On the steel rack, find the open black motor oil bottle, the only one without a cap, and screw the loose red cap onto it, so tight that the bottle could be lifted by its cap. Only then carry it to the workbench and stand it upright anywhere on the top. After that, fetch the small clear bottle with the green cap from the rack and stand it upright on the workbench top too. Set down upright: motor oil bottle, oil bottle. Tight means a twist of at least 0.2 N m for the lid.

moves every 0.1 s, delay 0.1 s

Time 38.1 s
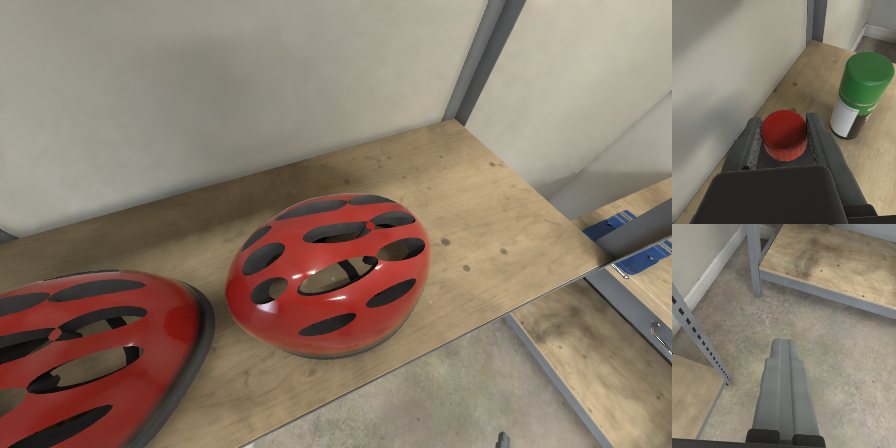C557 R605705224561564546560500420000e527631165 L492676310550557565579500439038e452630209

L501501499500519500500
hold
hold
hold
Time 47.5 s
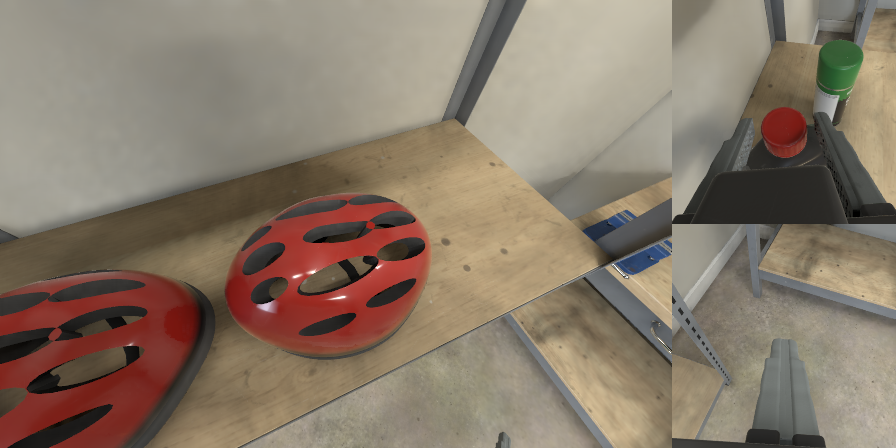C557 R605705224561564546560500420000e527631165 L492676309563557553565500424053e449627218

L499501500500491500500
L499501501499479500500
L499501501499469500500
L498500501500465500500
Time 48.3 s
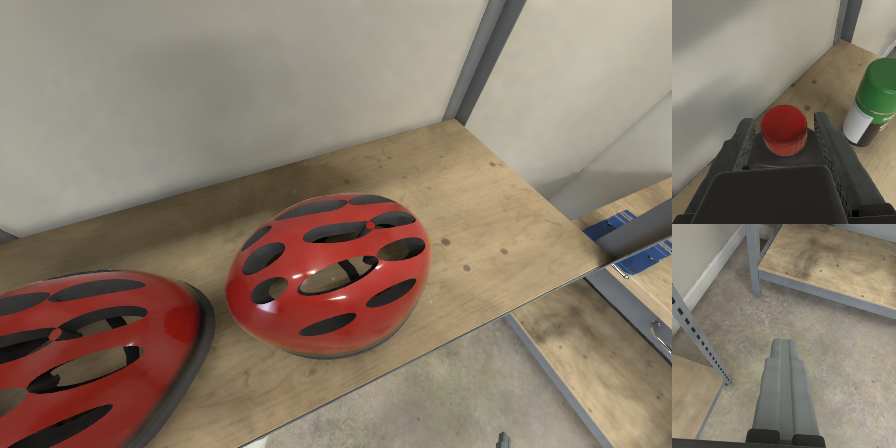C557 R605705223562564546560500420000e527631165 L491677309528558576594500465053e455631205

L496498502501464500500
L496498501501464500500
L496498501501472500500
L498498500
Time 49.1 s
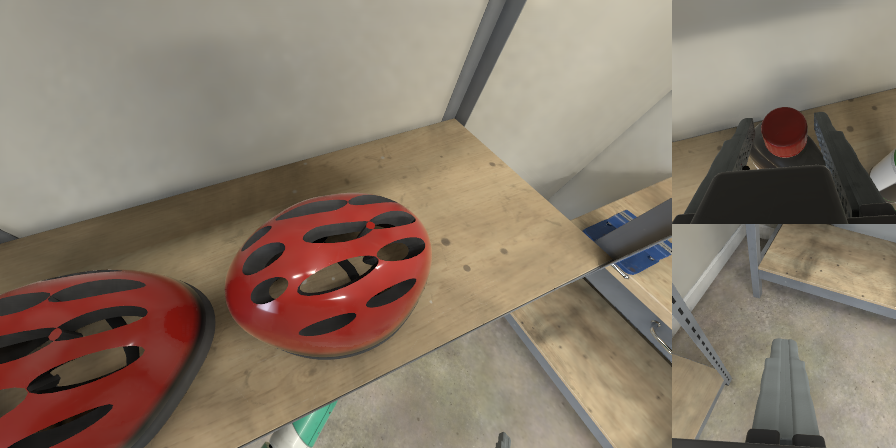C557 R605705224561564546560500420000e527631165 L489676310483557580598500521053e467627211

L500500500500500500460
L500500500500500500460
L500500500500500500460
L500500500500500500490
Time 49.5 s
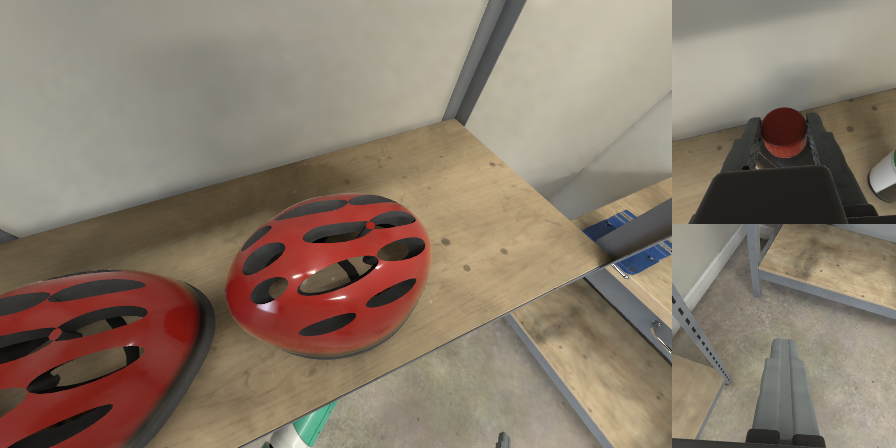C557 R605705224561564546560500420000e527631165 L489676310483557580598500521038e467627211

L500500500500500500490
L500500500500500500490
L500501500500506500500
L501501500500516500500
L502502500500527500500
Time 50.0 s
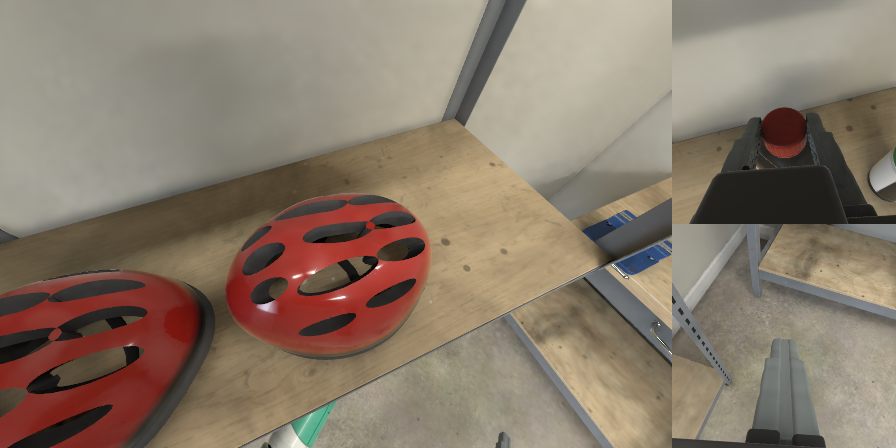C557 R605705224561564546560500420000e527631165 L490676310486558581598500517038e467627211

L502502499499534500500
L502502499499536500500
L502502499500536500500
L502502498500536500500
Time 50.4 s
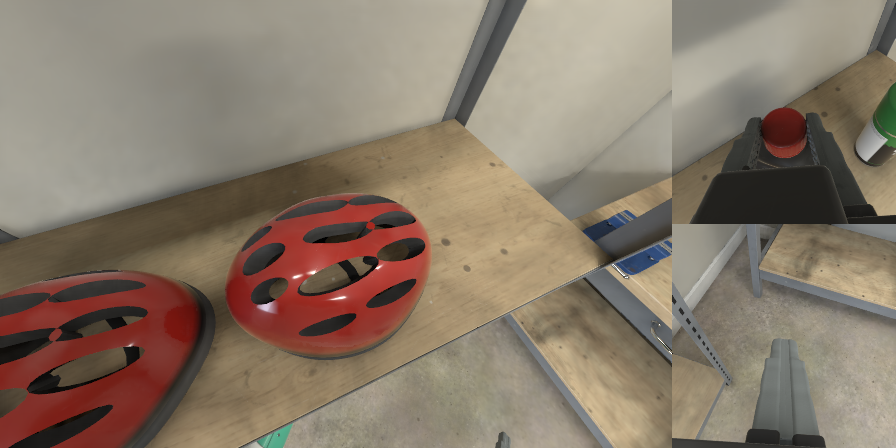C557 R605706224561564546560500420000e527631165 L491676310518558579598500478038e458631205

L502503498500537500500
L502502498500537500500
L501502498500535500500
L501502498500529500500
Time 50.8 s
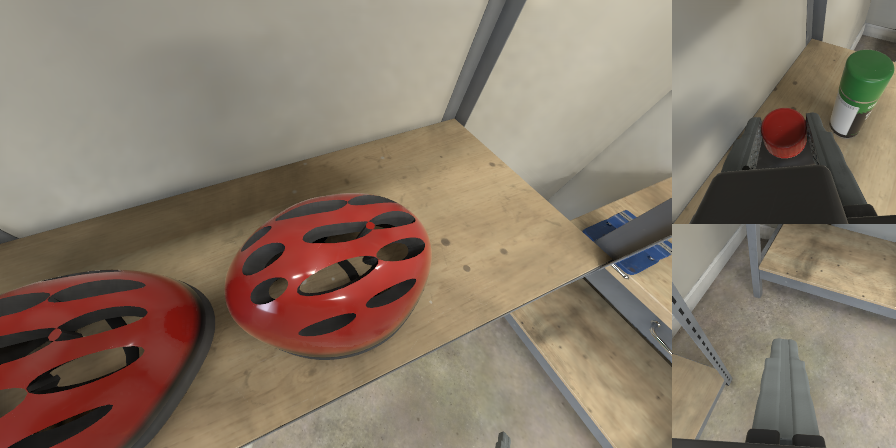C557 R605705224561564546560500420000e527631165 L491676310550557565579500439038e452630209

L500501499500518500500
hold
hold
hold
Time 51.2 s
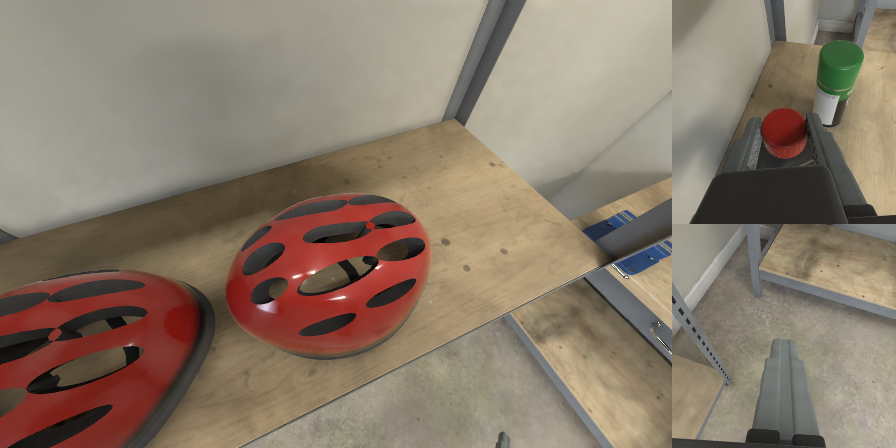C557 R605705224561564546560500420000e527631165 L492676309563557553565500424038e449627218

hold
L500501500500500500515
hold
hold
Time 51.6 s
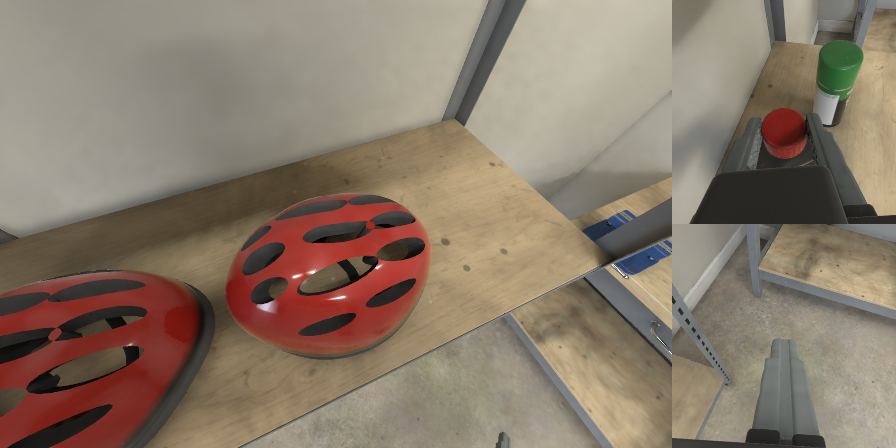C557 R605705224561564546560500420000e527631165 L492676309563557553565500424038e449626218

hold
L500500500
hold
R496500503500498500500 L500500500500496500500
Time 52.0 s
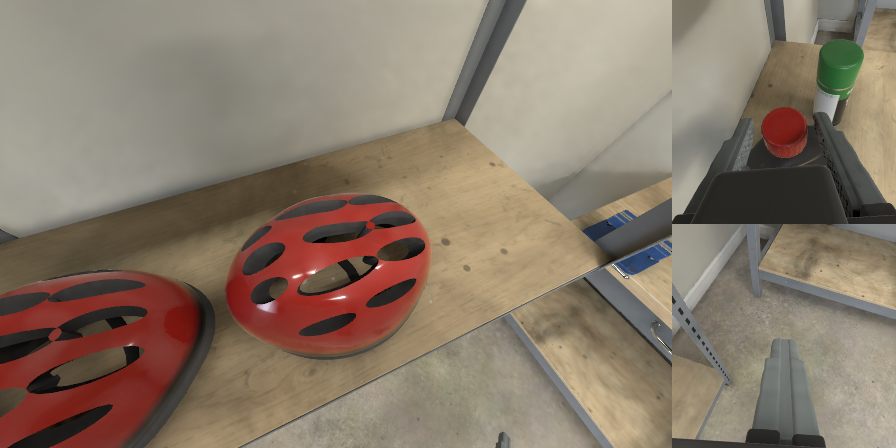C557 R605705224561564546560500420000e527631165 L492676309563557553565500424053e449626218

R483499512500493500500 L499501501500484500500
R471497522501488500500 L499501501499472500500
R464497526501485499500 L498500500500465500500
R464497527501484499500 L498498501500464500500
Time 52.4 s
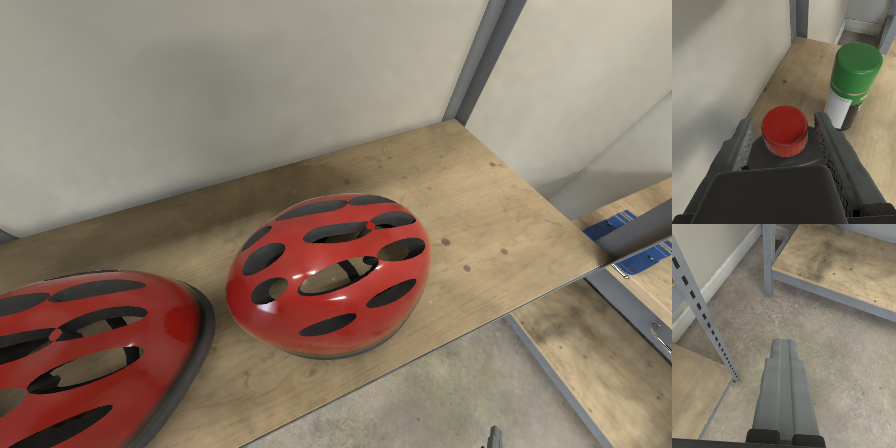C557 R599705228557564552567500426000e528630162 L491677309550558564579499439053e451629212

R463497527501484499500 L498498501501465500500
R459497530501483500500 L498499501501465500500
R455497532501481500500 L498499501501467500500
R451497534502479499500 L498497502501476499500
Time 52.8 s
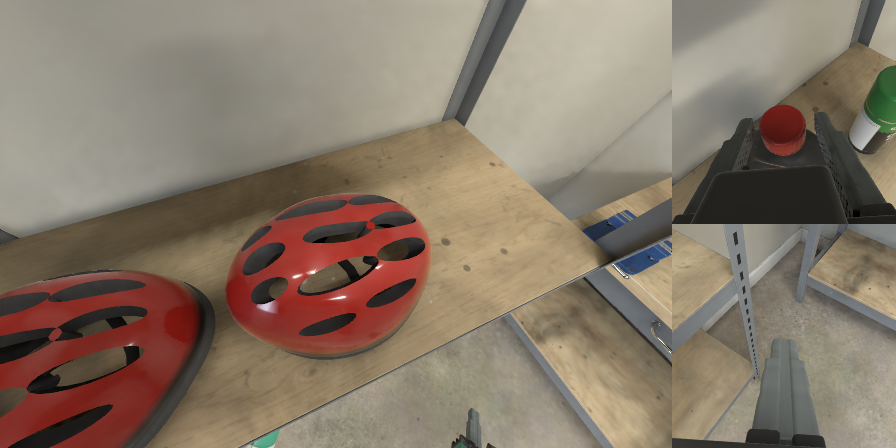C557 R587704237547563562580500440000e533629156 L491677309519558579597500476053e456631205

R450497534502478499500 L498497502501487499500
R448497533502477500500
R447497532501477500500
R448496531501477500500
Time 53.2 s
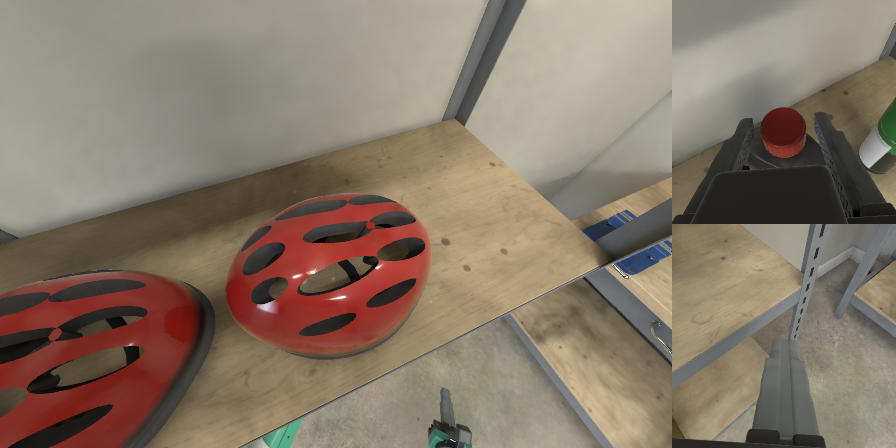C557 R570702249530561573593499462000e542630153 L490676310507557582600499492053e459631206

R447496531501477500500
R447496530502477501500
R446496529502477501500
R446496528502477501500
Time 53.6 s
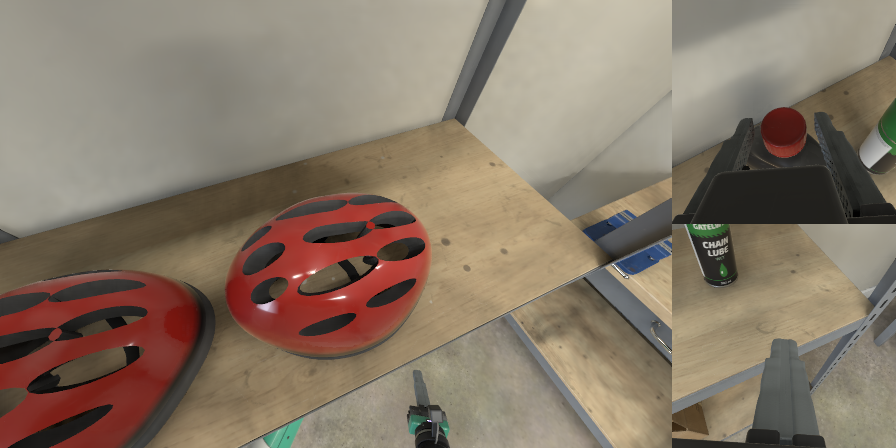C557 R553701260510560580599500488000e548632157 L490676310507558582600499492053e459631206

R445495527502477500500
R445495527502477500500
R445495526501477500500
R445494526501477501500
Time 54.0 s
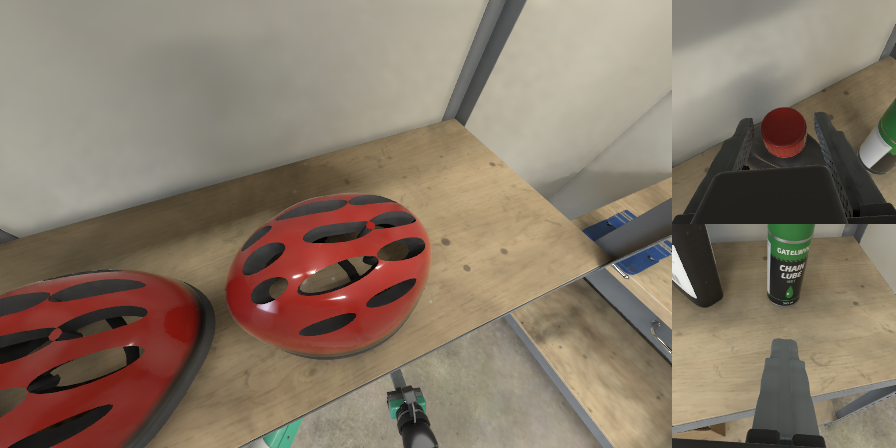C557 R535699269488558581599499515000e549634165 L490676310507558582600500492053e459631206

R444493525501477501500
R444493524502477501500
R445493524502477501500
R446493524501477502500
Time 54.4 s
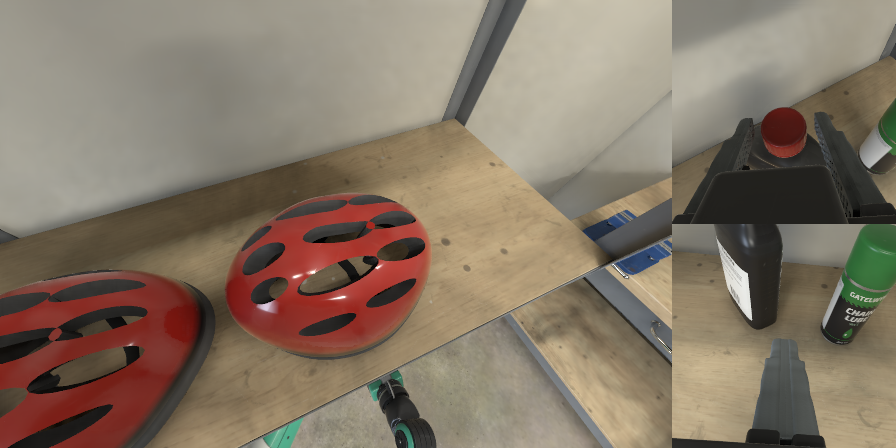C557 R516697278467556576592499540000e548635176 L490676310507558582600500492053e459631206

R448493524501478502500
R454496527501482501500
R463499529501487501500
R476502529
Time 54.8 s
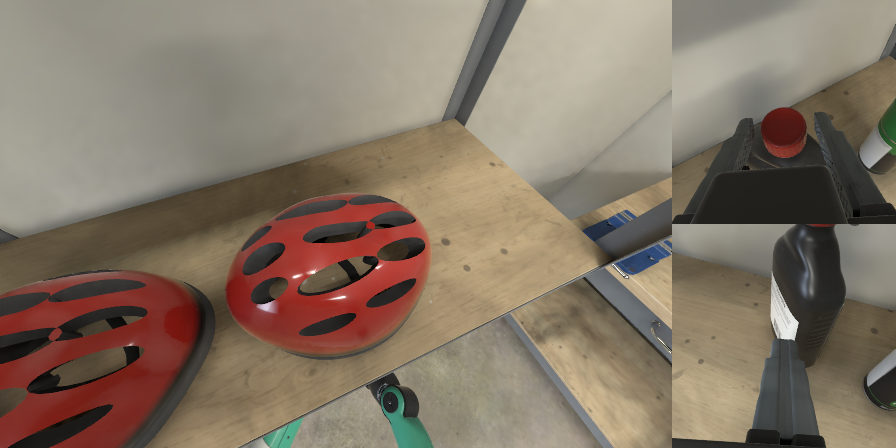C557 R499696287449555567579500561000e545634191 L490676310507557582600500492053e459631206

R486503524500496500500
R494503515
R498502507
hold
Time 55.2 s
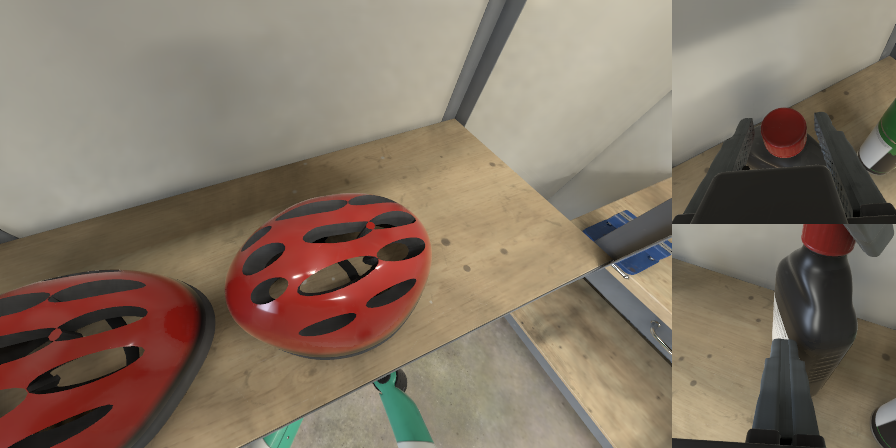C557 R494697295446554564576500565000e541631204 L490676310507557582600500492053e459631206

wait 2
L500500500500500500460
L500500500500500500460
L500500500500500500460
hold
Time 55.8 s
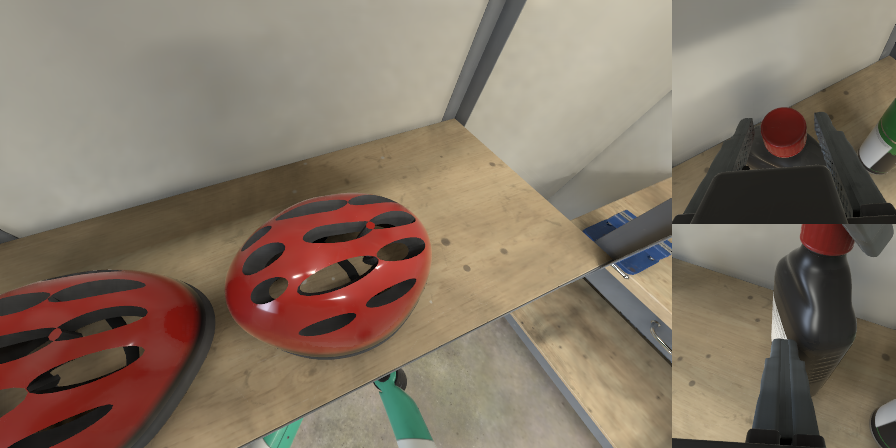C557 R494697295446555564576500565000e541630205 L490676310507558582600499492046e459631206

L500500500500500500460
hold
L500500500500501500500
L500502499500508500500
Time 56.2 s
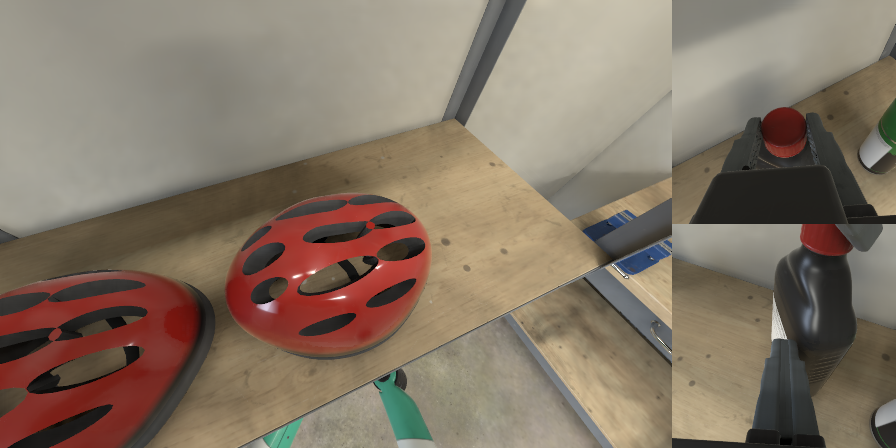C557 R494697295446555564576500565000e541630205 L490676310507558582600499492038e459631206

L500503498500515500500
R501500501 L500504497500521500500
L500505496500522501500
R501500502 L500506496500522501500
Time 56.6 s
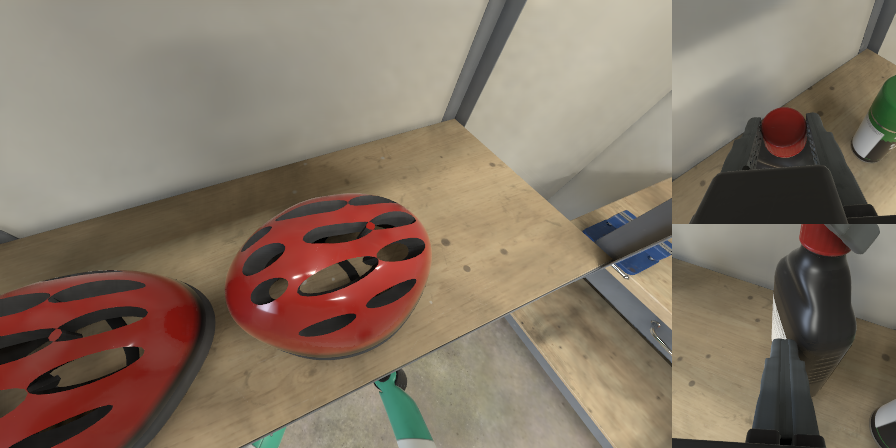C557 R494697295446555564576500565000e541631205 L490676310518557580598499478038e456631204

R501500503 L500506496499522501500
R502500503 L500506495499521501500
R502500503 L500506495499519501500
R502500503 L500506495499517501500
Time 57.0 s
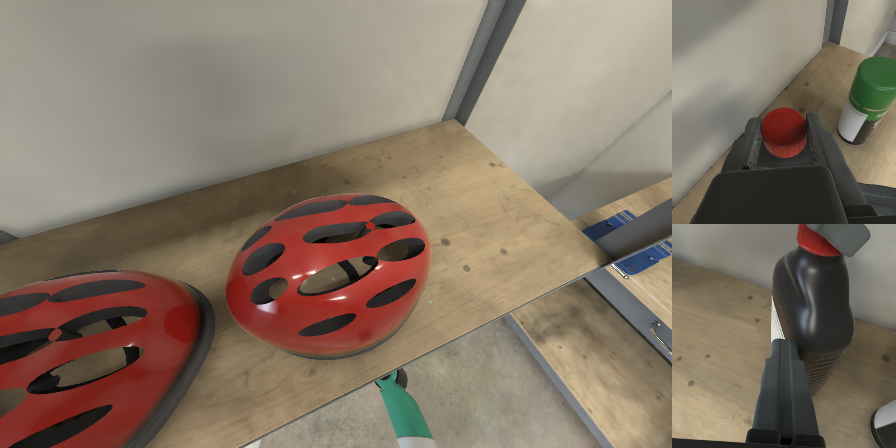C557 R494697295445554564576500565000e541630206 L491676309541557572587499451038e453631206

R502500503500501500500 L500506495499516501500
L500506495499517501500
R502500503 L500506495499517501500
L500506495499514501500
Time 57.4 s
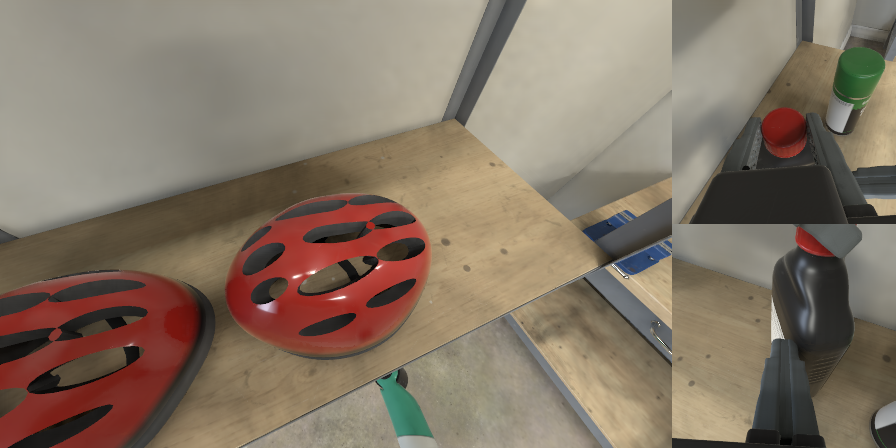C557 R494697295445554563576500566000e541630206 L491676309554556563576499436038e451630210

L500506495499510501500
hold
L499506496
hold
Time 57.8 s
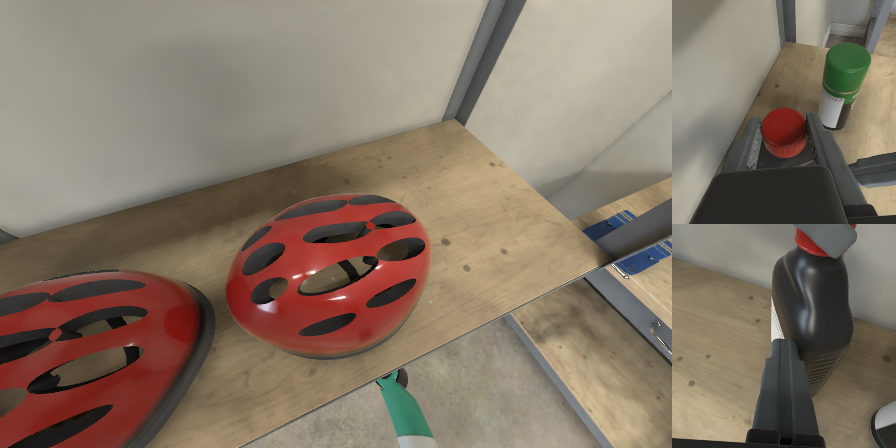C557 R494697295445554563576500566000e541630206 L491676309559556558570500428038e450628214

hold
R503500504 L499506495499503501500
L499506495499505501500
R504500505 L499506495499506501500
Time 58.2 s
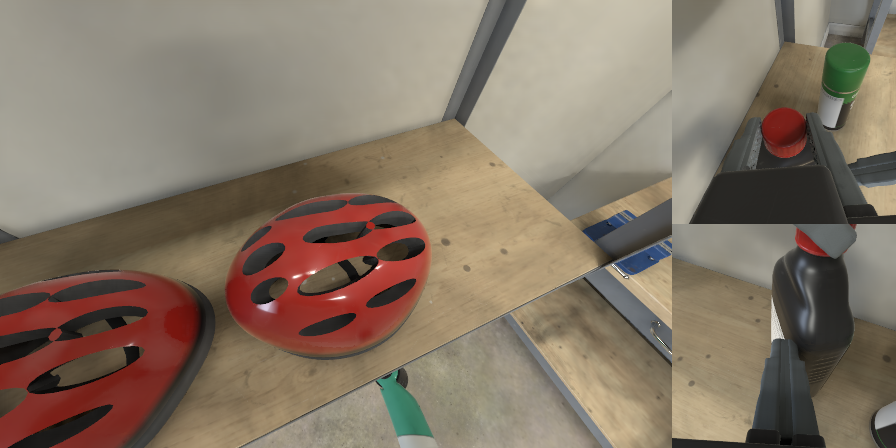C557 R494697295445554563575500566000e541630207 L491676309560556557569499428038e450628214

R505500505 L499507495499506502500
hold
R505500505 L499507494499505502500
hold
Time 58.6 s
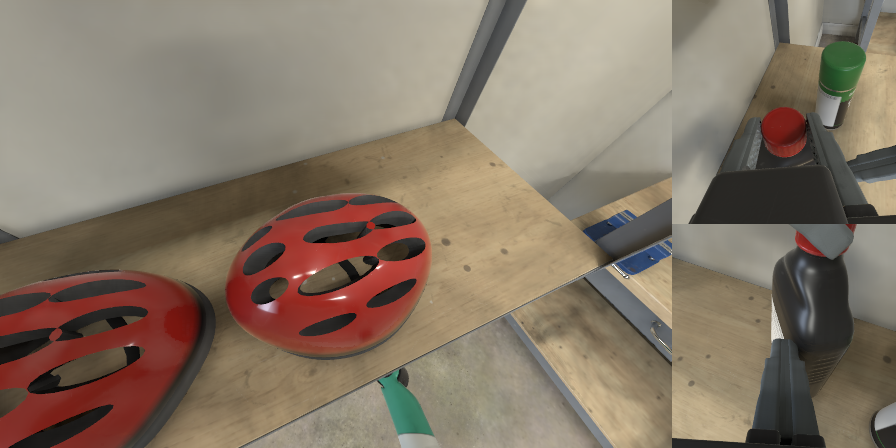C557 R494697296444554563575501566000e541630207 L491676309562556555566500425039e449627216

L499506494498503501500
hold
hold
hold
